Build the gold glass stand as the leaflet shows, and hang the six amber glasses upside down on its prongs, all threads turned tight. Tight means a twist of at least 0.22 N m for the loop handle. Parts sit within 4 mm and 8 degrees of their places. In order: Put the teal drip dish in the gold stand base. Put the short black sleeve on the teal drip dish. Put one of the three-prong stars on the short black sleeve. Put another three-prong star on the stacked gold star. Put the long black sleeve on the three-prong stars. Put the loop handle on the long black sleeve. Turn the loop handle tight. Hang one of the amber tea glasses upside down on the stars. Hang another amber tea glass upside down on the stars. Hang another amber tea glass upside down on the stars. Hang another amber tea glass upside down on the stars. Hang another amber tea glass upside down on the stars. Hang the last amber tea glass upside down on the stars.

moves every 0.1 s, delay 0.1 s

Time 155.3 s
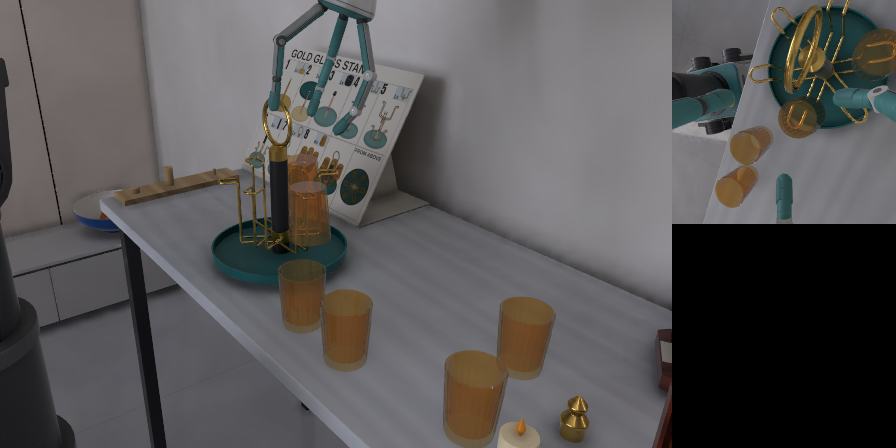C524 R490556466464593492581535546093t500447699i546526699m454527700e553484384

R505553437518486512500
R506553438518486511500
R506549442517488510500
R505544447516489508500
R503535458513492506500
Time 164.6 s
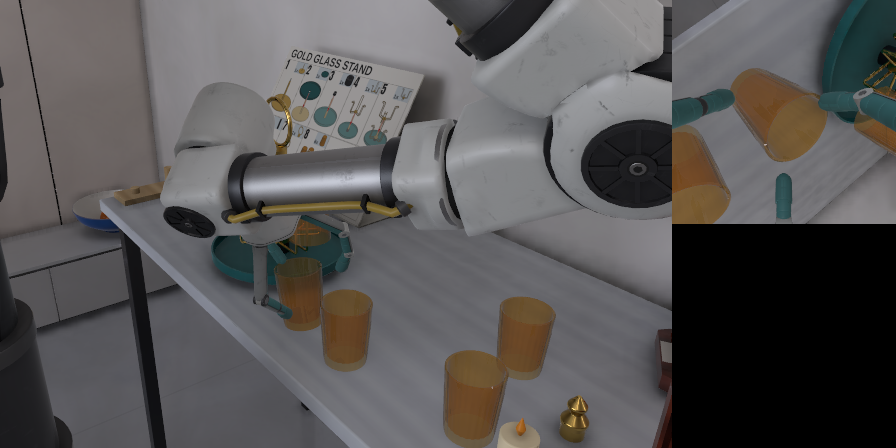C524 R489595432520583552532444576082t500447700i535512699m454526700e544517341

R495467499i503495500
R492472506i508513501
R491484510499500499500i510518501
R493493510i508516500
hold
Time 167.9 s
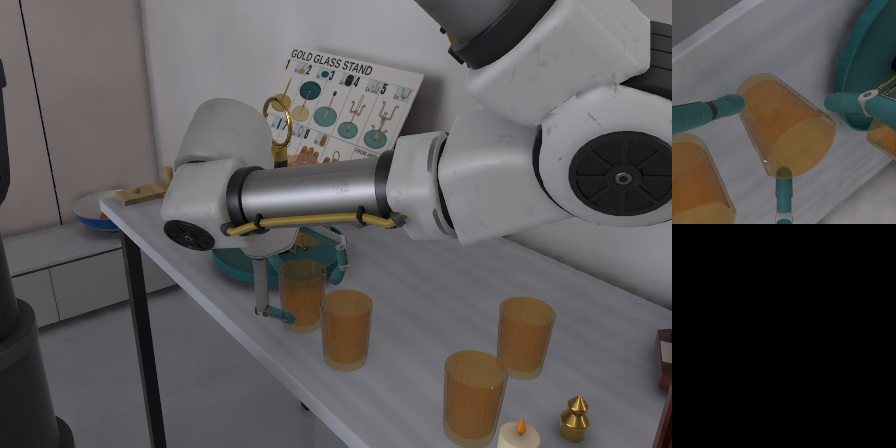C524 R489601433521583552531444577075t500457700i539522700m461522700e542520343

Rt500505500i495497500m504497500
Rt500505500i495497500m505498500
Rt500501500i495497500m505498500
R499499500t500499500i499500500m505498500
Rt500505499i494497499m505497499
Rt500512498i486492497m513492497
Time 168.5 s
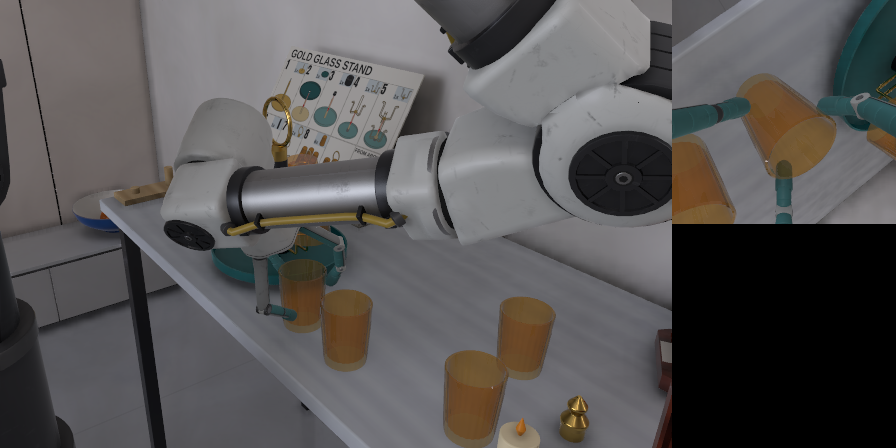C524 R489601433521583552531444577064t500461700i534519700m467519700e542520343

Rt500518496i478487494m521488494
Rt500517496i477487494m523487494
hold
hold
R499490499
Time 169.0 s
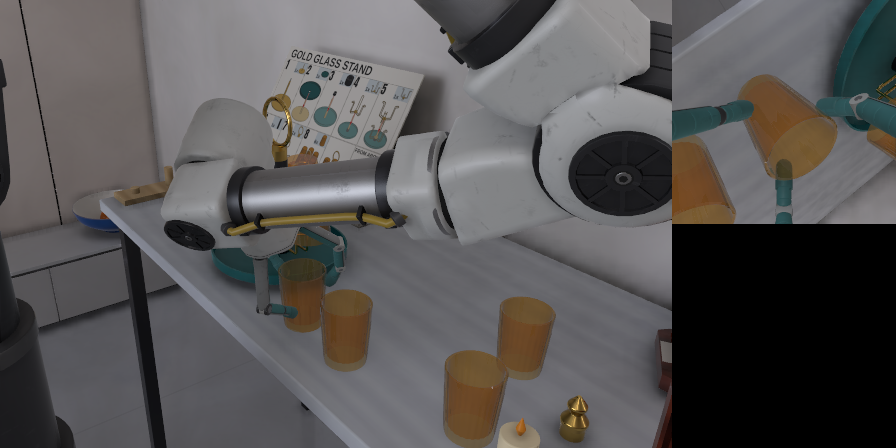C524 R489602433521583552531444577059t500465699i532518699m468518699e542520343

R499481500499499499500t500515497i477488494m522488494
R499472501496494493500
R499469502492487485500i477491494m523489494
R498473504487479476500e499502533
R499480504483474470500e495505543
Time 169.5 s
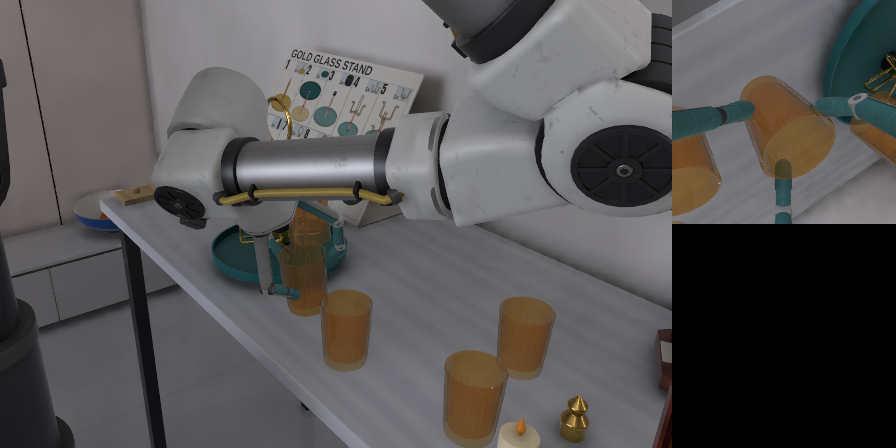C524 R489594433524584549520446582058t500466698i532517699m468518699e543519345

R500488505480471467500
R500492505477469466500
R500495505475469466500
R500498505474469467500e485503551
R500501505472470468500i477492494m524490494e483501551
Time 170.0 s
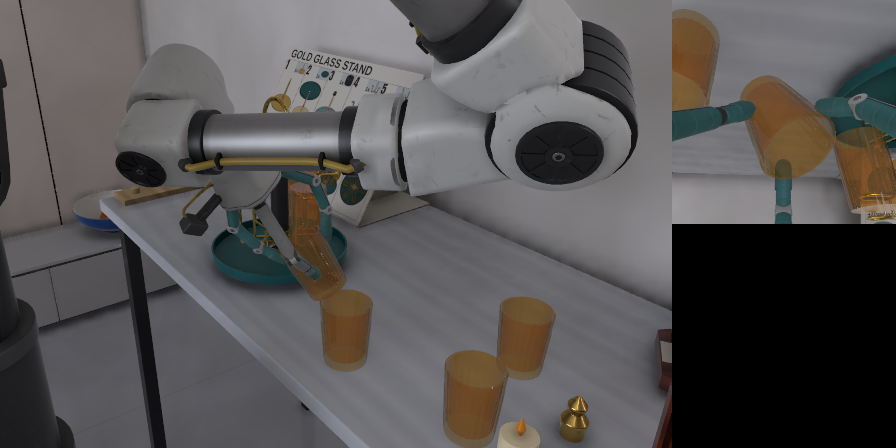C524 R491590435544581539465476590058t500466698i532518699m468518699e539522364

R500504505471471470500e482499549
R499507504472475473500i476492494m523491494e483494550
R497509503475478477500e486477564
R498509503476480479500e484464574
R499511503473479478500t500511498e477459579
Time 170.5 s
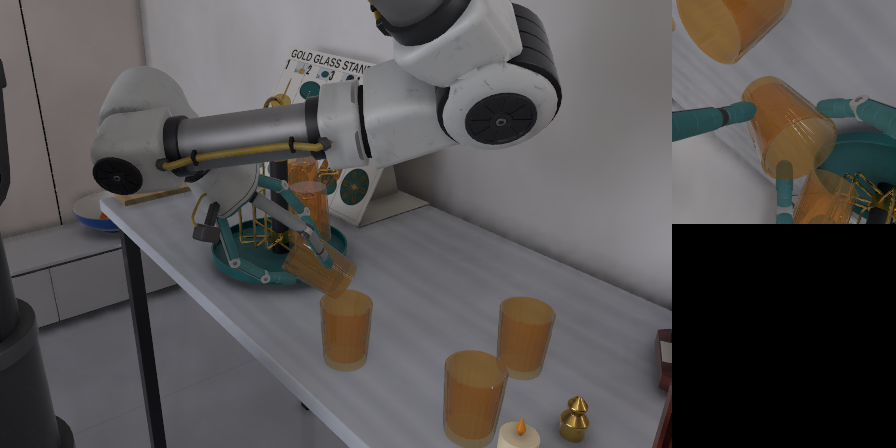C524 R492592436561574529434527570058t500468698i531519699m468519699e532521385

R501513502469478476500e467464573
R500515502465477475500e460474562
R500515502463478475500e456483551
R499514503464480477500e457491539
R499513502467483480500i476491494m524491494e461496529
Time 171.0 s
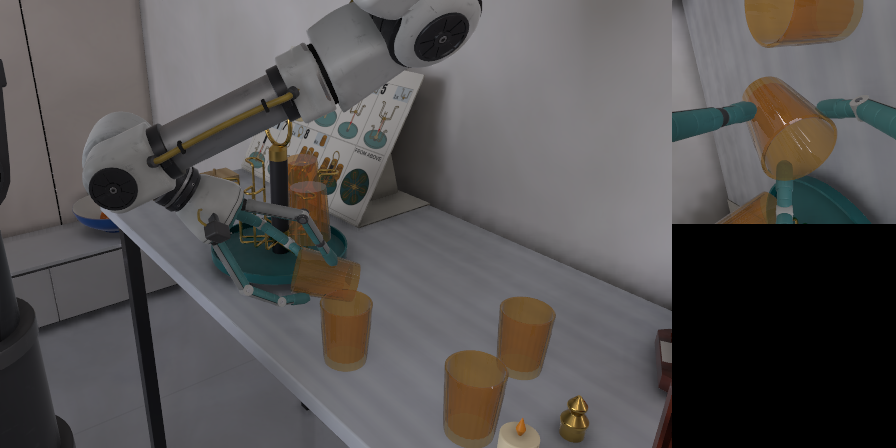C524 R493598436577560519437575520058t500468698i531519699m468519699e515508417

R498510501474487485500e470498520
R499507500481491490500
R499504500489494494500
R499501500495497497500
hold
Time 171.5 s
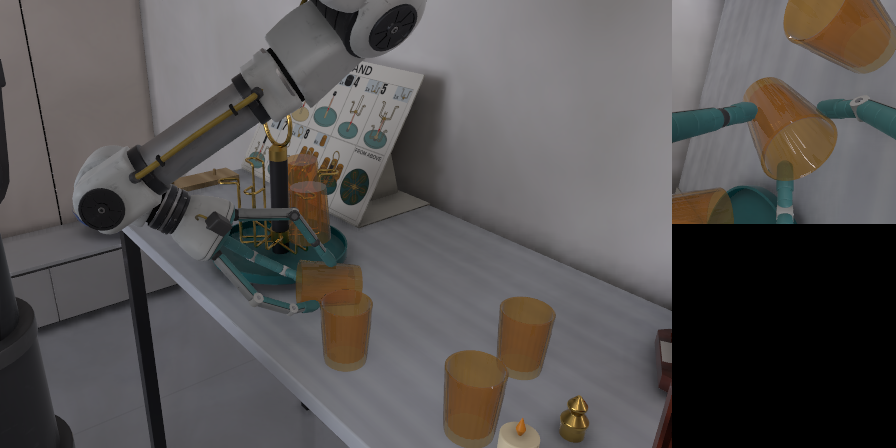C524 R494601437584553514448585492058t500468698i531520699m468520699e507508422

hold
hold
R499506499501501498500t500509498i476492494m525492494
R499513499501501497500
R499518499501501496500
R499516500
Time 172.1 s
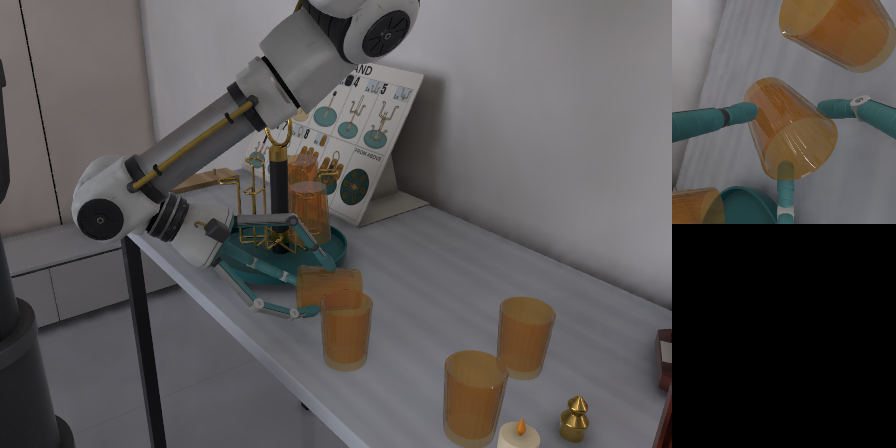C524 R494603437585551514450586492058t500469698i531520699m468520699e505510422

R499510500
Rt500508499i476493494
hold
Ri475493494
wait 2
Rt500504500i487496498m513496498
Rt500499500i500499500m501500500
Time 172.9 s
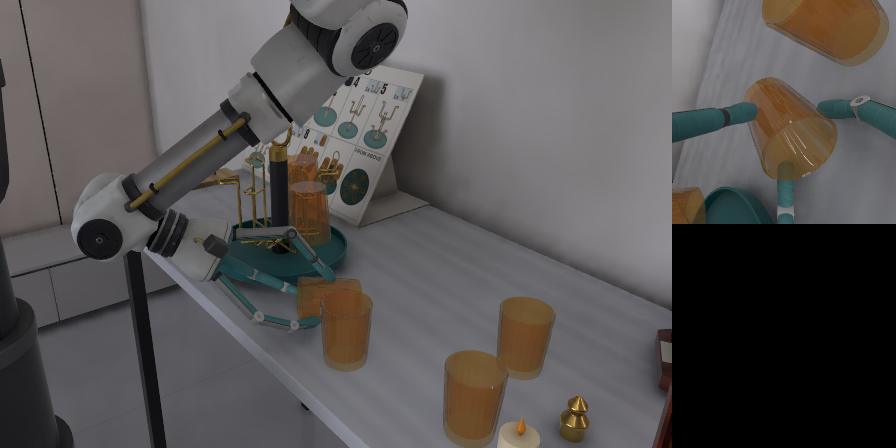C524 R494607437586550514451587492058t500469698i531520699m468520699e502513422

Ri501500500m499500500
Rt500499500i501501500m499501500
Rt500498500i501502500m499501500
Rt500497500i502502500m498501500
Rt500489500i507504500m493503500
Rt500484501i511505500m488506500
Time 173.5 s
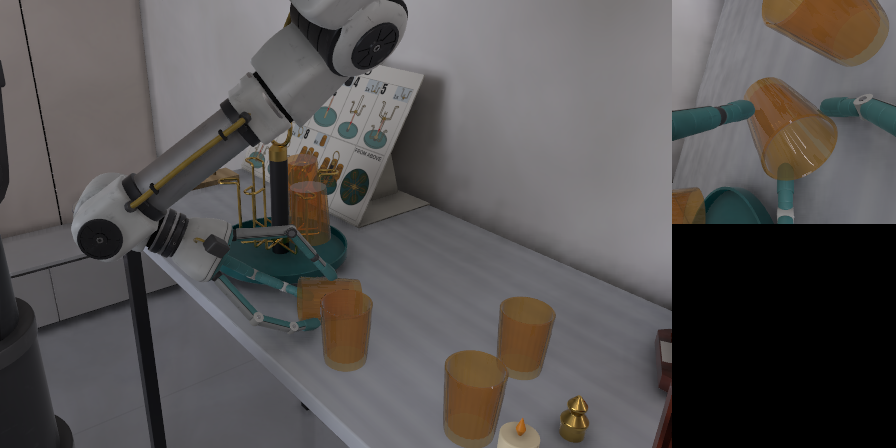C524 R494607437586550514451587492066t500464699i535522700m465522699e502513422

Rt500485501i510505500m489505500
Ri506502500m495502500
hold
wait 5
R498495499
R497487499e502490506
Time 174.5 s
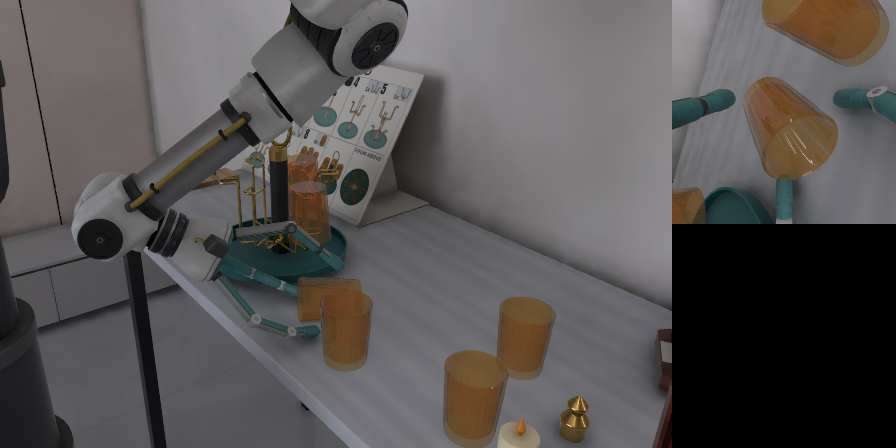C524 R494607437586550514451587492093t500447700i546527700m454527700e502513422

R497474499500501501500e504477513
R496459499501501503500e507462520
R500454500502504511500e526450515
R508458501504509523500e555442499
R516466502505514534500
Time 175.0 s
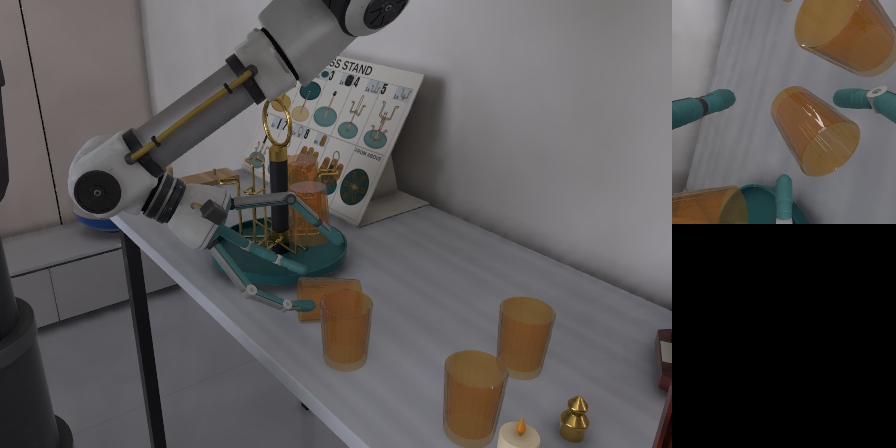C524 R493595437582555513445584494093t500447700i546527700m454527700e505503426

R522474503506517541500
R522480504506519544500
R523485505504520544500e592467410
R523488506502521544500e578476402
R525492506500522543500e563479403
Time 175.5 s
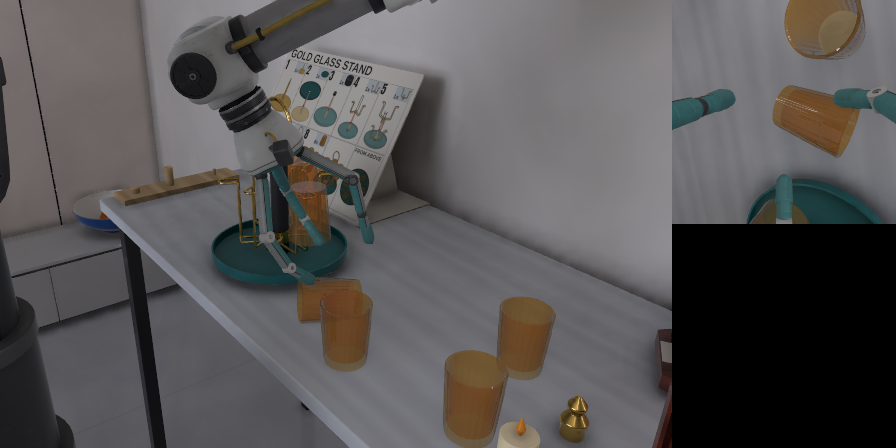C524 R499589437542591502410541517093t500447700i546527700m454527700e540482408

R526495506498523543500
R525499506496523543500
R524504505493524543500
R523510505491524543500
R522516505488523542500
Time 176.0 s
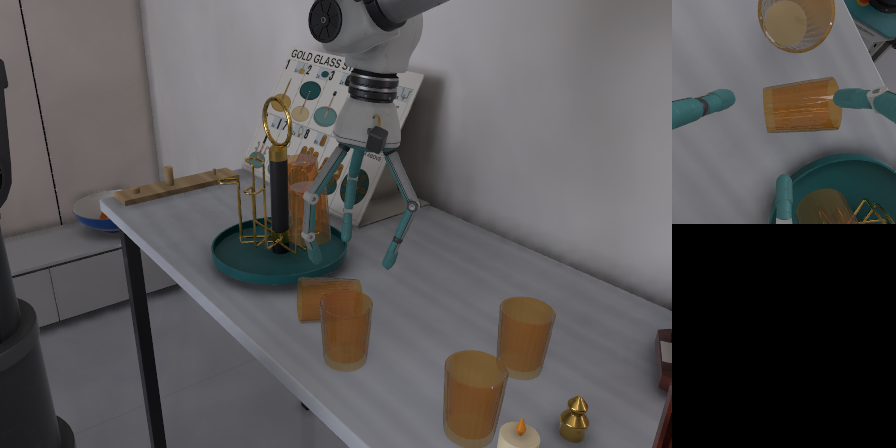C524 R506590438483598493412488546093t500447700i546527700m454527700e558475375

R520520505485522541500
R516520505483520539500
R512518505483517536500
R508515504486513530500
R505511502489510523500
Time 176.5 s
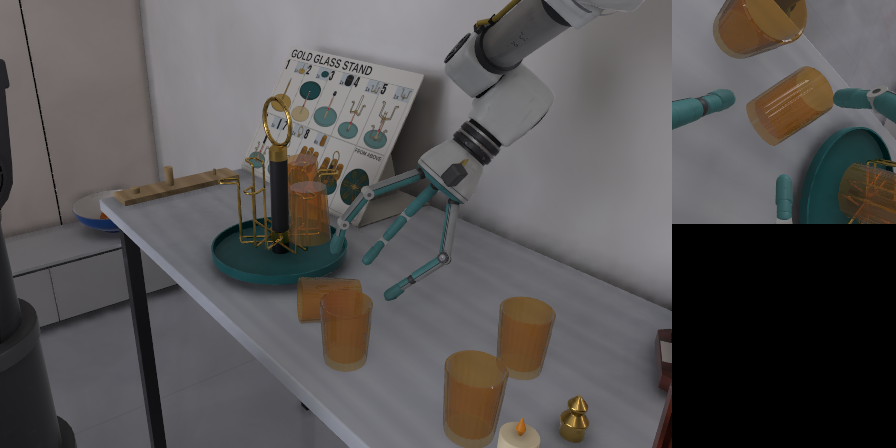C524 R511597439433572486444462574093t500447700i546527700m454527700e556484376

R503506500493507514500
R501502499
R499500499499501503500
R499499499
R499499500500500500500
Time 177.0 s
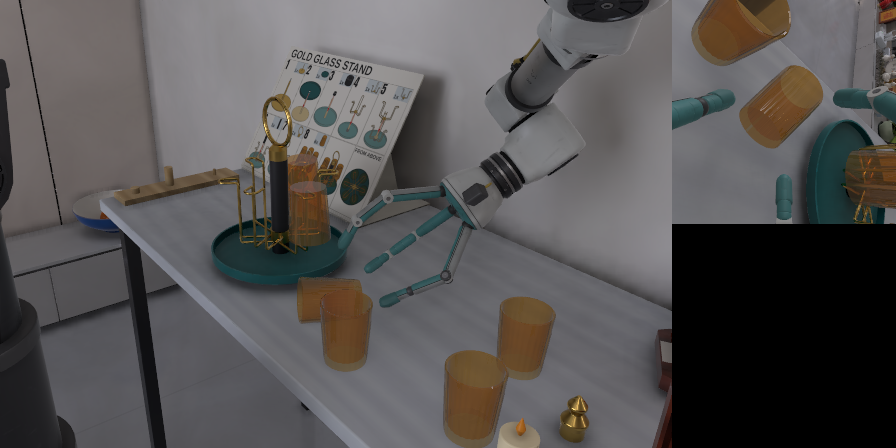C524 R511598440420559487457459580093t500447700i546527700m454527700e551494382

hold
R498499499t500503500i498499500m502499500
R494503498t500505500i496498500m504497500
R490507498499500499500
R486511497t500505500i496497500m504498500
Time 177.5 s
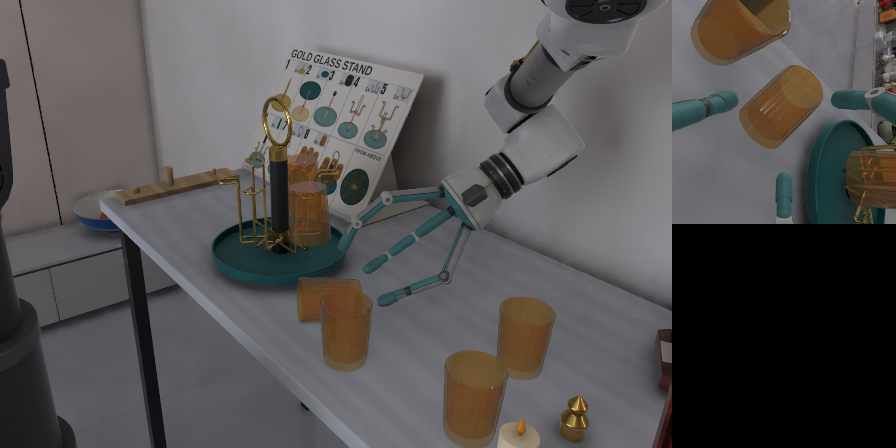C524 R511599440420559487457459580087t500451700i543525700m456525700e550495382

R484513497t500501500i500499500m501500500
R484514496t500511498i487492498m513493498e494508506
R485514496t500501500i498499500m502499500
R487512497t500507499i490495499m510494499
R488510498t500496501i504503501m496502501
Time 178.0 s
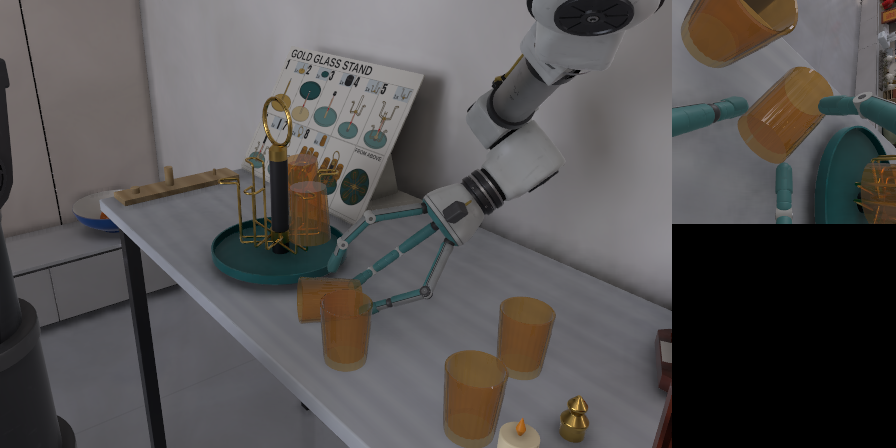C524 R505605438421559486456460581069t500458699i535520699m465520699e548498384

R491506498
hold
R497500499
hold
hold
Rt500505500i496497500m504498500
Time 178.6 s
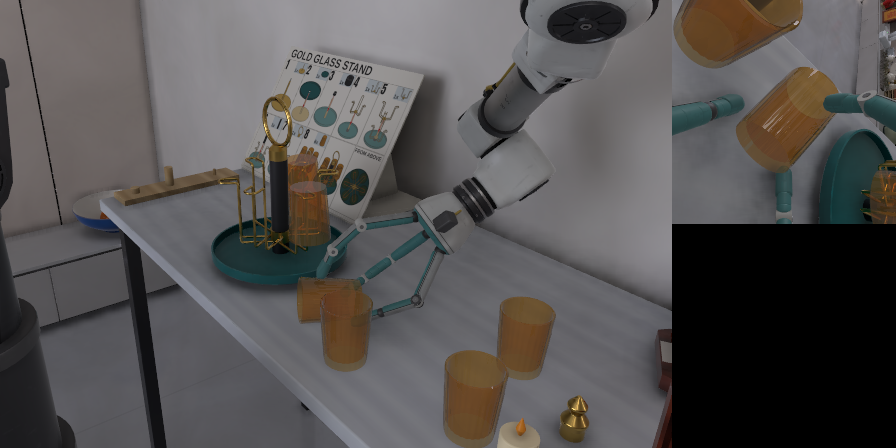C524 R503607438421559486456460581076t500456700i538522700m462522700e548499384

hold
Rt500505500i496497500m504498500
Rt500505500i495498500m504497500
Rt500505500i495498500m504497500
Rt500505500i500500499m505497500
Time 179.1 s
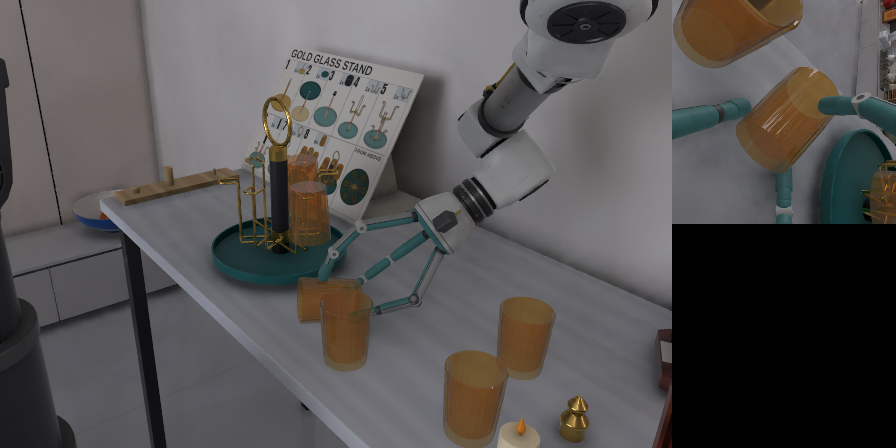C524 R503607438421559486456460581063t500463700i534520700m467519700e548499384

Rt500501500i499499500m502499500
Rt500507498i490494498m509495498
Rt500514497i481489496m517490496
Rt500518496i477487494m522487494
hold
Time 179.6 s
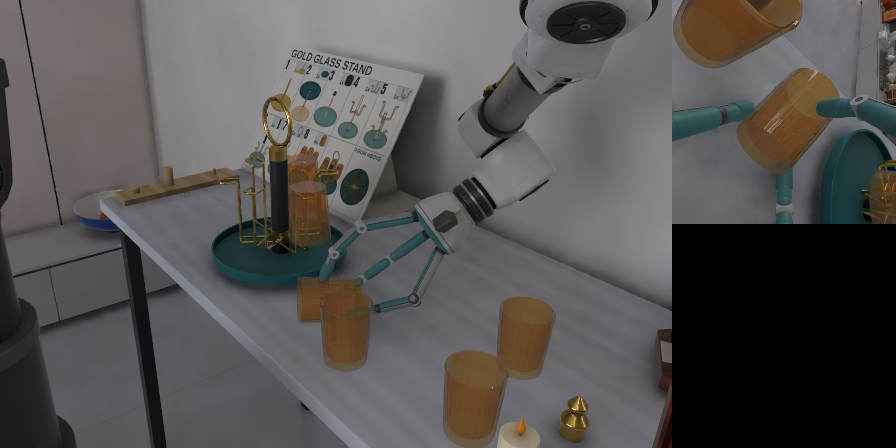C524 R503607438420559486456460581058t500466699i531519699m469518700e548499384

Ri480487495m522486493
Rt500515496m522485493
Ri481488496
hold
Ri480489496m521484494
R500499499
